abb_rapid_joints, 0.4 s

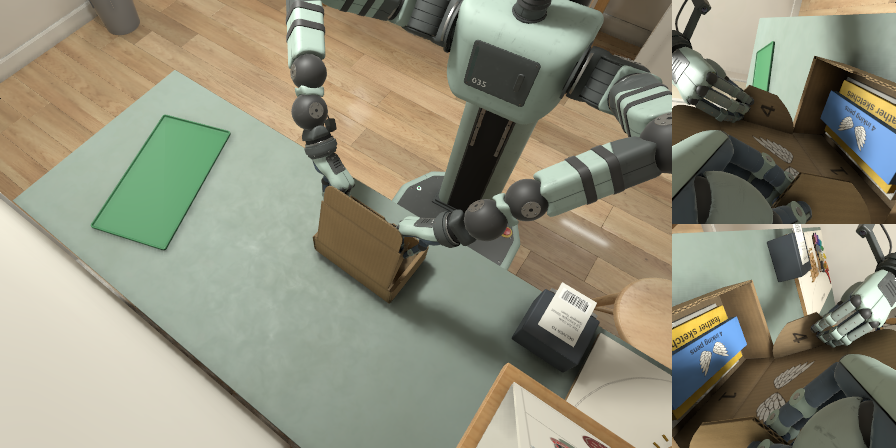R joints 130 49 46 106 23 -18 -114, 543 -164 1011, 42 -1 -91, 10 99 4, 0, tips 14 22 104, 17 33 102, 5 35 103, -10 38 102. L joints 124 24 48 93 10 -22 -106, 562 16 1011, 42 -9 -90, 11 99 -5, 0, tips 14 -35 103, 17 -46 104, 3 -45 104, -10 -43 102. Torso joints 720. Base. Camera 967 147 1878, -39 -28 -88, -55 84 -3
T_ROB_R: MoveAbsJ [130.0,48.5,46.1,105.6,23.1,-18.3,-114.3], vmax, fine, tool0;
T_ROB_R: g_MoveTo 0.0;
T_ROB_R: Set_thumb [13.8,22.4,103.8];
T_ROB_R: Set_index [16.7,32.8,101.9];
T_ROB_R: Set_middle [4.5,35.0,103.2];
T_ROB_R: Set_ring [-10.2,38.4,101.8];
T_ROB_L: MoveAbsJ [124.1,24.0,47.5,93.4,10.4,-21.6,-106.1], vmax, fine, tool0;
T_ROB_L: g_MoveTo 0.0;
T_ROB_L: Set_thumb [13.5,-34.8,102.8];
T_ROB_L: Set_index [16.8,-45.6,104.2];
T_ROB_L: Set_middle [3.1,-44.8,104.0];
T_ROB_L: Set_ring [-9.9,-43.1,101.9];
Set_torso [719.8];
Set_base [0.0,0.0,0.0];

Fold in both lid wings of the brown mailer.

T_ROB_R: MoveAbsJ [129.7,48.5,46.3,106.1,22.5,-17.2,-114.3], vmax, fine, tool0;
T_ROB_R: Set_thumb [14.8,39.0,99.6];
T_ROB_R: Set_index [15.9,25.8,97.8];
T_ROB_R: Set_middle [4.3,33.0,102.4];
T_ROB_R: Set_ring [-10.1,38.9,101.7];
T_ROB_L: MoveAbsJ [124.0,24.0,47.5,93.5,10.4,-21.6,-106.2], vmax, fine, tool0;
T_ROB_L: Set_thumb [14.6,-49.7,96.5];
T_ROB_L: Set_index [16.6,-36.6,100.2];
T_ROB_L: Set_middle [3.3,-42.4,102.9];
T_ROB_L: Set_ring [-9.6,-41.2,101.1];
Set_base [0.0,-0.2,0.0];
